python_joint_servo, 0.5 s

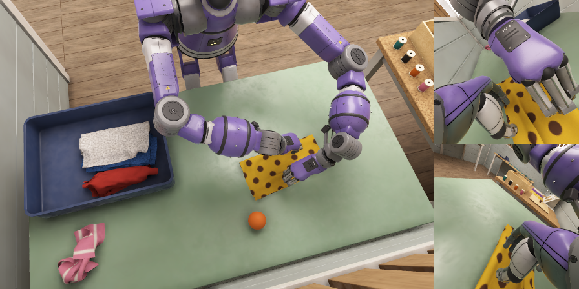R joints 111 9 -103 79 109 -43 -39, 464 146 53, 0 0 -100, -15 99 0, 44, tips 15 18 124, 21 76 125, 4 76 125, -13 77 121. L joints 91 42 -66 75 100 -67 -59, 563 159 52, 0 0 -100, -15 99 0, 44, tips 15 -17 124, 21 -76 125, 4 -76 125, -12 -77 122. Torso joints 406. Base. Camera 766 -184 1040, -36 10 -93, 25 97 1
right.servo_j([1.944, 0.150, -1.800, 1.383, 1.904, -0.752, -0.682])
right.gripper.move(0.044)
right.move_thumb(0.015, 0.018, 0.124)
right.move_index(0.021, 0.076, 0.125)
right.move_middle(0.004, 0.076, 0.125)
right.move_ring(-0.013, 0.077, 0.121)
left.servo_j([1.580, 0.734, -1.156, 1.316, 1.753, -1.175, -1.021])
left.gripper.move(0.044)
left.move_thumb(0.015, -0.017, 0.124)
left.move_index(0.021, -0.076, 0.125)
left.move_middle(0.004, -0.076, 0.125)
left.move_ring(-0.012, -0.077, 0.122)
torso.move(0.406)
base.move(0.000, 0.000, 0.000)

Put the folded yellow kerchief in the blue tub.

right.servo_j([1.899, 0.139, -1.837, 1.357, 1.897, -0.706, -0.714])
left.servo_j([1.527, 0.720, -1.159, 1.290, 1.739, -1.133, -1.060])
left.move_index(0.021, -0.076, 0.126)
torso.move(0.407)
